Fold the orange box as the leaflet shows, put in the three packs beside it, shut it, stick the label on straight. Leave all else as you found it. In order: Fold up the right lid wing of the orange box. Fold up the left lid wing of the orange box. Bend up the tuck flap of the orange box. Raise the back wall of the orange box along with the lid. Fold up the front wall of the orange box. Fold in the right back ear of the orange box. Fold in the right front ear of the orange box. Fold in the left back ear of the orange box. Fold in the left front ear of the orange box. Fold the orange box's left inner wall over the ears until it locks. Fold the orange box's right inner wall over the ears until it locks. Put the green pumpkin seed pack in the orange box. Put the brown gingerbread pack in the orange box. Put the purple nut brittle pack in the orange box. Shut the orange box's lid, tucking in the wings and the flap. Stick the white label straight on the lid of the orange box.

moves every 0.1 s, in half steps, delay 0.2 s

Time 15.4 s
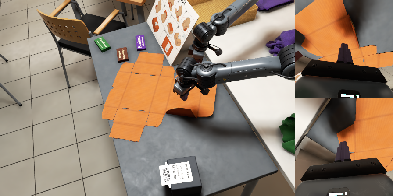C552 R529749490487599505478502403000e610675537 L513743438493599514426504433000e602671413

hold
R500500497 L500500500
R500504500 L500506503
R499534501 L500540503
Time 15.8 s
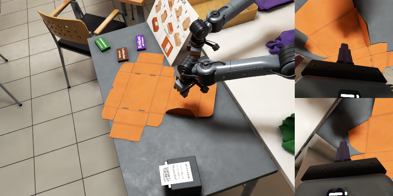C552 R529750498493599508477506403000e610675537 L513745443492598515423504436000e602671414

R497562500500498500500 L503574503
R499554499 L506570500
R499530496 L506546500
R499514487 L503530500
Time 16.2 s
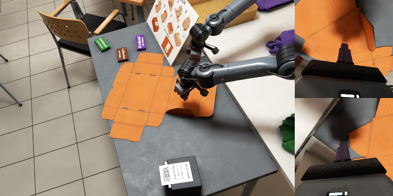C552 R529755498493599508477506403000e608676536 L513752444492598516423504436000e599670413

R495500480 L504520499
R495478472497500503500 L503516497
R495456474496500501500
R492448463493498501500 L507516502503498500500
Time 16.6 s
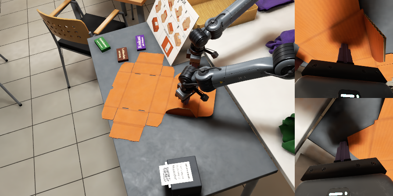C552 R529761496493599508478506403000e606675534 L514760444492599515423504436000e597669412

R491452450491498503500
R487462435491498503500
R484474423490498504500
R483496416484498504500
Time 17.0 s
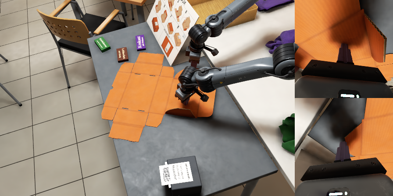C552 R527751491492600506478504403000e607675533 L514760443492598515424504435000e597669412

R487512429482498504500
R490524440482498504500e498496460
R492536449483498503500e495496466
R495540463489498503500
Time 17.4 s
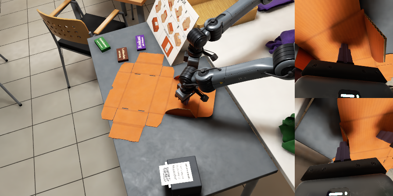C552 R524749475490599496479494402000e604675524 L514760443492598516424504435000e597669412

R496538476
R497522489
hold
hold
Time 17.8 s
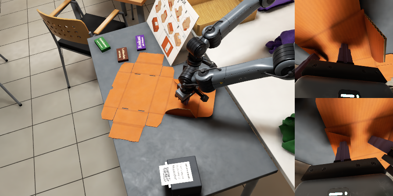C552 R522758466488599488480486403000e601674518 L514760443492598516424504435000e597669412

R503496506
R505476517501500499500
R508456534506502497500
R513456551514502497500
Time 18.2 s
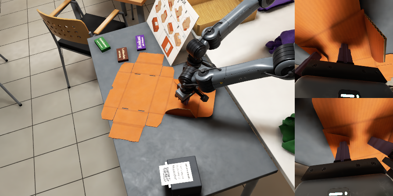C552 R522758466488599488480486403000e601674518 L514760443492598516424504435000e597669412

R515460558517502497500 L507512502
R515446558516502496500 L504500501
R512434550513500496500 L500480503
R507456530 L497446503500500500500
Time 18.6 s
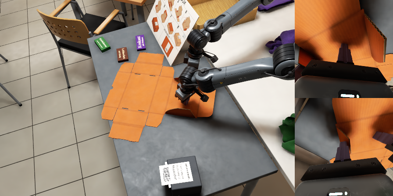C552 R524748475489599496479494402000e605675526 L514760443492598516424504435000e597669412

L497418500
R501500499 L499408499
L501414499
L500448500
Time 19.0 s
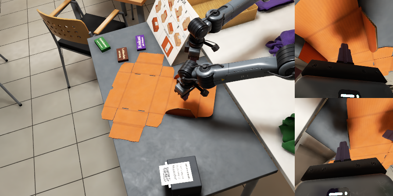C552 R526739483491600502479500402000e606676531 L514750444492598516424504435000e601671413

L500482500
hold
R500500500
R501500499500498500500 L500502500500502500500
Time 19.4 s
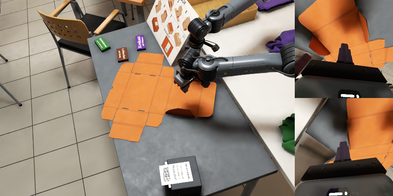C552 R526739482491600502479500402000e606676531 L514738444492598516424504435000e604672416

R509502489499486501500 L499502504503510503500
R519506476499470501500 L498502507504518507500
R525508471499464501500 L500504508504522507500
R523506472497464503500 L498504507504524507500
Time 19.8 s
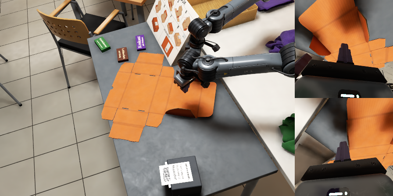C552 R526739482491600501481500402000e607676531 L514738444492598516423504437000e604672416

R522504473497464503500 L497502508506524509500
R523506472497462503500 L497504508506524509500
R525506471497462503500 L498506507504522507500
R523506472497464503500 L498504507504522507500
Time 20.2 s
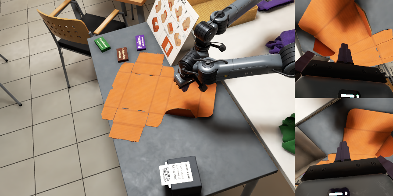C552 R532740475489599497511498401000e609676532 L513738446489597522412501453000e604672415

R522506471497464503500 L497502508504524507500
R525506471497464500500 L497502508504524507500
R523506472497464500500 L498502510506522509500
R523506472497464503500 L500504508506522509500
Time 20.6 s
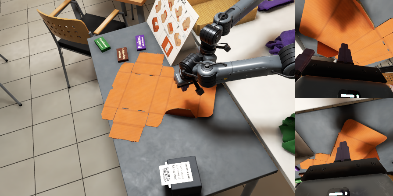C552 R537742469489599492539497408000e611676532 L513739448488595527405497469000e602671414

R526506472497464503500 L500504508504522507500
R523506472497464503500 L500502508504522507500
R525506471497464503500 L497502508506524509500
R524506474497464503500 L498506507506524509500e489496497
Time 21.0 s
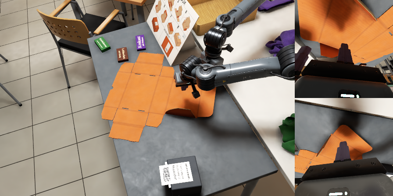C552 R542743462490599487563496423000e611676532 L513740450488594533401492486000e601671413

R524506474497464500500 L498506507504522507500
R524504474497464500500 L501506510504522507500
R523504469497464503500 L498508507504524507500
R525506471497462503500 L498510507504524507500
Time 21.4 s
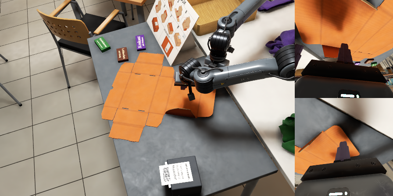C552 R548745456493598483582496443000e611676531 L512741452488592538401486503000e599670412

R524506474497462503500 L500510508506522509500
R523504475499466501500 L500510508506520506500
R514504483499480501500 L501508504503512503500
hold
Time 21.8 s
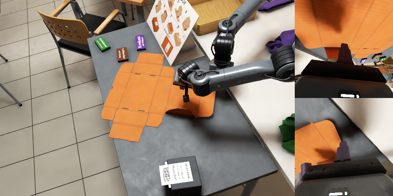C552 R553746450497598479595497469000e609676530 L512743453490590543404480520000e595669409

hold
R501500501
R500504500 L499508499
R500530500 L500542500
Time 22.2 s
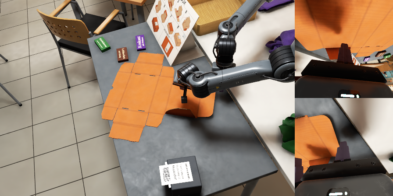C552 R555746448498598478598497478000e608676529 L512744454491589545406478525000e593668409

R499558501 L503576500
R496560504 L507570499
R493544504 L506546497
R496524501 L506530497
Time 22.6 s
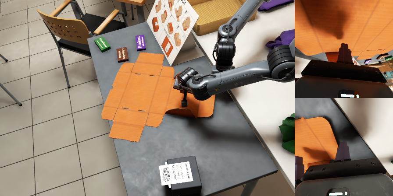C552 R555753448498598478598497478000e605675530 L513753454492589545406478525000e591667408

R497506500 L503520497
R490496501 L503516497
R482490504
R477478505
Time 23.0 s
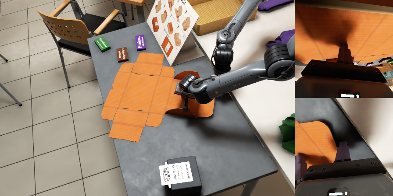C552 R554759448498598478598497478000e602675529 L513759454491589546406478525000e588665408

R477468505501500501500
R467464507500500503500
R456464509500500503500
R445468512501500504500
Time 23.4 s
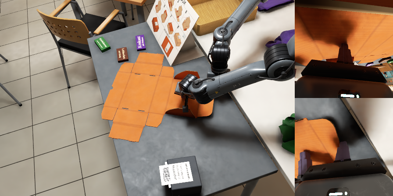C552 R550755449498598479598497478000e602675529 L513759454491589546406477525000e588665408

R436476514501500507500
R429488516503502514500
R430504517504502521500
R447514515504500521500
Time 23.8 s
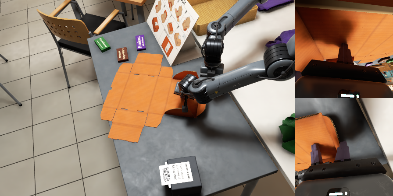C552 R541747451496598479598499479000e600675527 L512759453490588546406477525000e588665408

R462520512504500518500
R476518509
R484514507
R510504502500502492500
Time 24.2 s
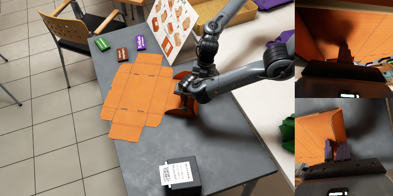C552 R531748453483597481597513479000e592673532 L512759453491589545406477525000e587665408

R535494496496502482500
R558492491496500482500
R569490488497500486500 L513512499
R570470486497500491500 L508502500
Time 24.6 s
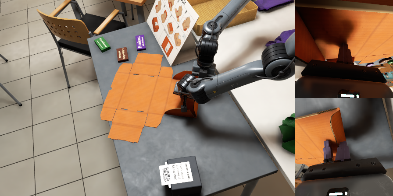C552 R533747453488597480597507478000e594674530 L512759453492589545406478526000e587665408

R565454484 L506484503
R541468491 L503448503
L497414503e534516503
L496404501e528512512
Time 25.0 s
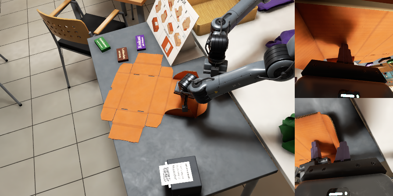C552 R548741450495598478598500478000e606676528 L513758454491589545406478525000e589666408

R499500501 L499410501e515506516
L501446499
hold
L500498500
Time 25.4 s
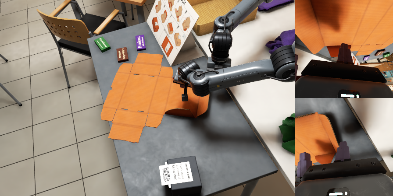C552 R549740449495598479598500478000e607675528 L513739454491589545406478525000e595669410

hold
B501499500
B507494500
B519485499
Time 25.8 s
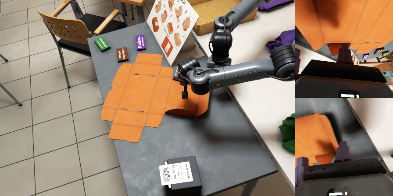C552 R549740449495598479598500478000e607675528 L513736454491589545406478525000e595669410

B530475497
B537470497
B538470497
B532474498
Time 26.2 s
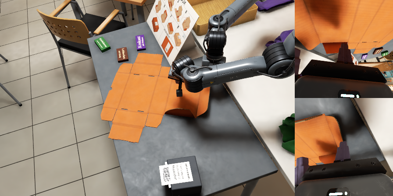C552 R541740454495598479597500478000e599675533 L505736459491589545406478525000e587669415

B521482499
B509493499
hold
R507502493
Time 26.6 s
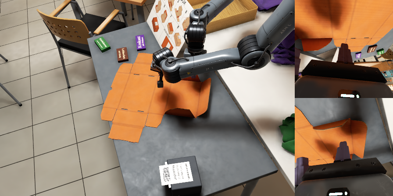C552 R524739466495598479597500477000e584675543 L488736470492589545406478526000e571668425

hold
hold
hold
hold
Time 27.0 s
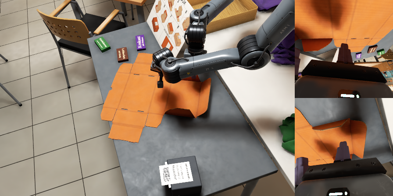C552 R526740465495598479597500477000e584675543 L489736469492589545406478526000e571669425

hold
R500510500e500510500 L500510500e500510500
R500528500e500528500 L500526500e500528500
R500540500e500540500 L501540499e500540500
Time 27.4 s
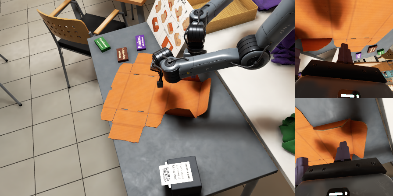C552 R525740465495598479597500477000e584675543 L489736470492589545406478526000e571668425

R500542500e500542500 L500544500e500542500
R500536500e501540499 L499538501e500540500
R500524500e501528499 L500522500e500528500
hold
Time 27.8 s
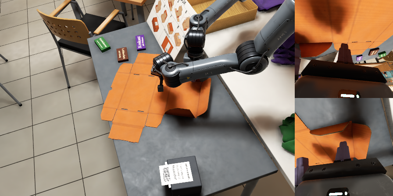C552 R525748465495598479597500477000e584683543 L489744470492589545406478526000e571676425

hold
hold
hold
hold
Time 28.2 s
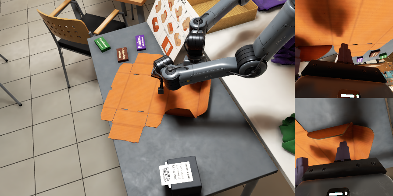C552 R525751465495598479597500477000e584686543 L489747470492589545406478526000e571679425

R477470502503488506500 L504496487501486499513
R453440503505476511500 L512490475503470497519
R445436500504472513500 L516490468504464496500
R448446501504474513500 L515492466503464494525
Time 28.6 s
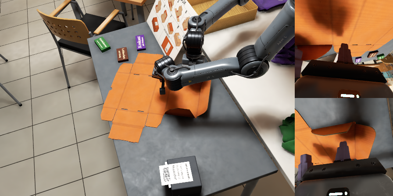C552 R522746466493598480598503483000e583686542 L490746468489589545404479519000e572680425

R446458502505474514500 L513492468503464494500
R443470502505472514500 L513492468504466496521
R445480503505472514500 L515494469503466497500
R446486502504474513500 L515496469501464496504
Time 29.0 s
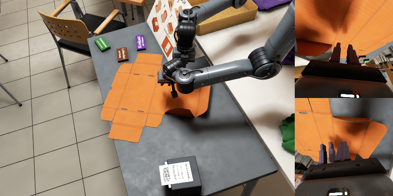C552 R510735466487597481599514504000e578685537 L493744461480588543402482491029e583684426

R448492503505474511500 L515496469503466494500e545506515
R446492502505472514500 L515496466504466496504e544504516
R446494502505472514500 L513496468503466497500
R446498502504474513500 L515498469503466497503
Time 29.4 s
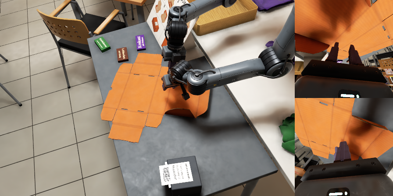C552 R499733466482597481595522522000e567683537 L496743454473588539406485468034e594686428

R446500502504474513500 L515496466504466496500
R446500502504474513500 L515496466504464496503
R448500501504474513500 L513496468501464496500
R448502501505472514500 L516498468501466496503
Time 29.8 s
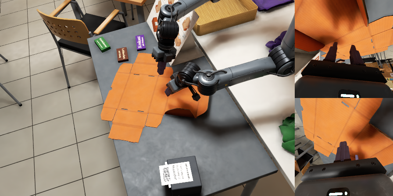C552 R486732466476595481584531545000e554678542 L499742446465588533420490441044e603686430

R448504501505472514500 L518498466504466496500
R446506502504474513500 L516498465504466496500
R448508501504474513500 L515496466503466497500
R446512502504472513500 L515496466501464496503
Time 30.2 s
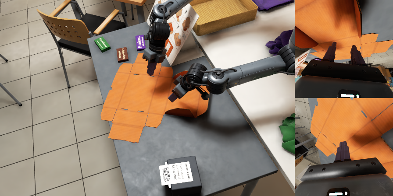C552 R474733467470593479569536563000e543672545 L503741439460588525438494422047e611686431

R448520501504472513500 L518496466503464494500
R448526501505474514500 L516496468504466496500
R448530501505474514500 L518498466503466497500
R452532499504474513500 L516498468501468496500
